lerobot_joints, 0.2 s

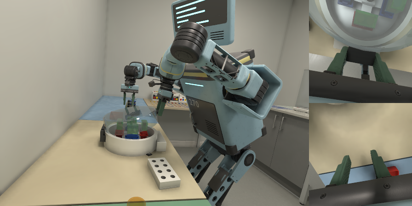R joints 140 62 -112 118 -82 84 -27, 442 -303 170, 0 0 -100, 99 -16 0, 41. L joints 141 6 -101 122 96 -73 105, 331 -32 180, 17 -3 -98, -16 -99 1, 50. Torso joints 396. Base. Camera 640 729 366, -34 -93 -17, -94 33 10
{"right_j1.pos": 140.1, "right_j2.pos": 61.9, "right_j3.pos": -111.6, "right_j4.pos": 118.1, "right_j5.pos": -81.5, "right_j6.pos": 83.8, "right_j7.pos": -27.1, "right_grip.pos": 38, "left_j1.pos": 141.1, "left_j2.pos": 6.3, "left_j3.pos": -100.7, "left_j4.pos": 122.3, "left_j5.pos": 96.0, "left_j6.pos": -73.4, "left_j7.pos": 105.1, "left_grip.pos": 46, "t1.pos": 396.3, "forward.pos": 0.0, "left.pos": 0.0, "turn_left.pos": 0.0}

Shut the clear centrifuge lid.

{"right_j1.pos": 140.2, "right_j2.pos": 61.9, "right_j3.pos": -111.6, "right_j4.pos": 118.1, "right_j5.pos": -81.5, "right_j6.pos": 83.8, "right_j7.pos": -27.1, "right_grip.pos": 38, "left_j1.pos": 136.1, "left_j2.pos": 5.2, "left_j3.pos": -104.1, "left_j4.pos": 121.7, "left_j5.pos": 94.9, "left_j6.pos": -71.0, "left_j7.pos": 105.0, "left_grip.pos": 40, "t1.pos": 396.0, "forward.pos": 0.1, "left.pos": -0.1, "turn_left.pos": 0.0}
